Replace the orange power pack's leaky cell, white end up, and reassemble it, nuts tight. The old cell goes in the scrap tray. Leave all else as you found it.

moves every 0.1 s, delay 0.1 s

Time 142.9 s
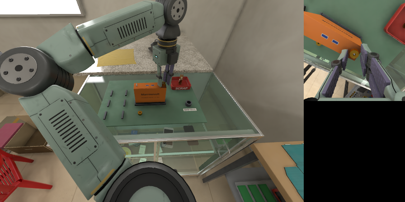C547 R508575350500600500570500571027e436536300 E497547

R500500500500443500488e501498499
R500500500500442500500e502492495
R500500500500451500500
R500500500500489500500
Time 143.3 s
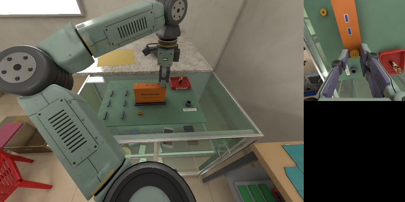C547 R509574350500600500505500600023e437535299 E497547

R500500500500531500500
R500500500500553500500e496527518
R500500500500558500497
R500500500499557500497
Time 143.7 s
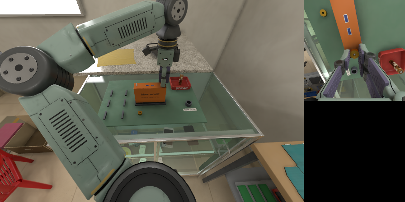C547 R508575350500600500537500593018e436541303 E497547

R500500500499557500500e501512508
R500500500500557500500e501506504
R500500499500557500500e500502501
R500500500500558500500e500500500
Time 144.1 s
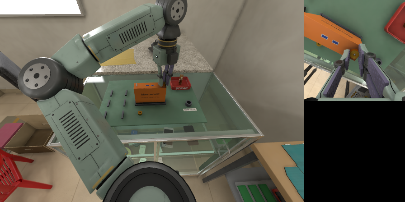C547 R508575350500600500589500546018e436544306 E497547

R500500500500558500500e500502501
R500500500500557500500e500500500
R500500500500557500500e500495497
R500500500500557500500e500499499
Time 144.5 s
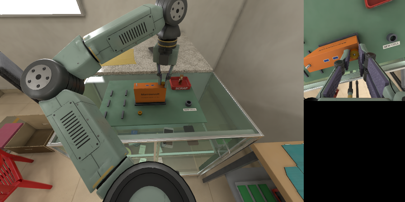C547 R508575350500600500594500465018e436545306 E497547

R500500500500556500500e500499499
R500500500499557500500e500501501
R500500499499556500500e500501501
R500500500500557500500e500500500
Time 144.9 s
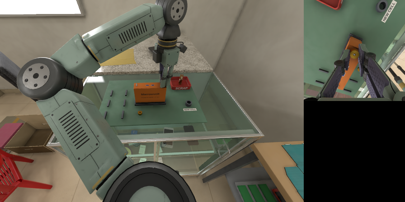C547 R508575350500600500537500407018e436544305 E497547

R500500500500558500500e500502501
R500500500500556500500e500499500
R500500500500556500500e500501501
R500500499500556500500e500501500
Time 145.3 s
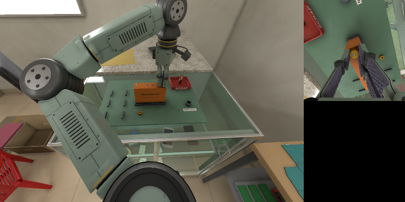C547 R508575350500600500455500411018e436545305 E497547

R500500500500558500500e500499499
R500500500500557500500e501501501
R500500500500557500500e500500500
R500500500500556500500e501500501
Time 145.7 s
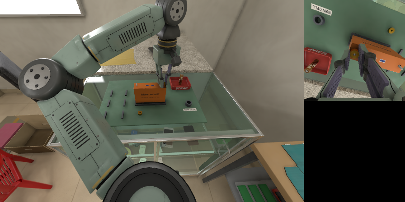C547 R508575350500600500404500473018e436545306 E497547

R500500500500558500500e500501501
R500500500500557500500
R500500500500554500500e502515510
R500500500500535500500
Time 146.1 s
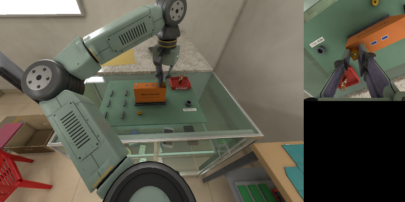C547 R508575350500600500414500551018e436547307 E497547

R500500500500513500500
hold
hold
R500500500500476500509
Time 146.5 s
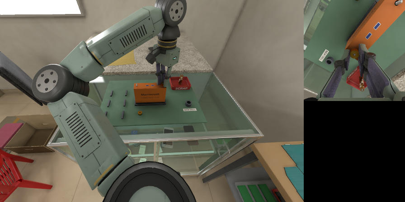C547 R508575350500600500435500576018e436550309 E497547

R500500500500453500500
R500500500500444500500
R500499500500444500500e500474483
R500499500500443500500
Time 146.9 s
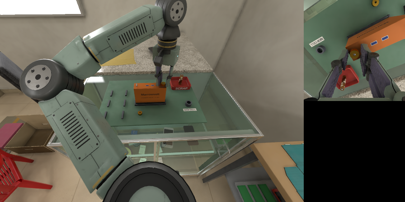C547 R508575350500600500405500532027e436544305 E497547

R500500500500443500500e502482489
R500500500500444500500e500493496
R500500500500443500500e499500499
R500500500500444500500e499501500
